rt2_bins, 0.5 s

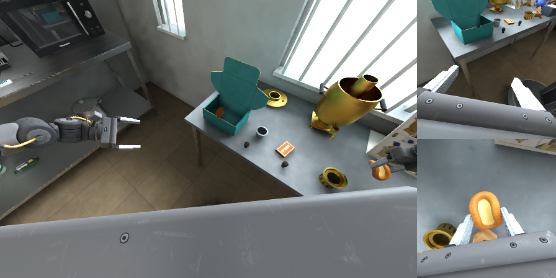R 261 -747 875, 1 -1 -100, -37 -93 0, 56. L 480 267 936, 18 -86 -48, -98 -10 -18, 110. Base. Camera 119 -7 1426, 53 -5 -84, -9 -100 0

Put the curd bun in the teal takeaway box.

0 176 206 127 127 125 194 125 128 128 128 128 128 128 0 128 128 128
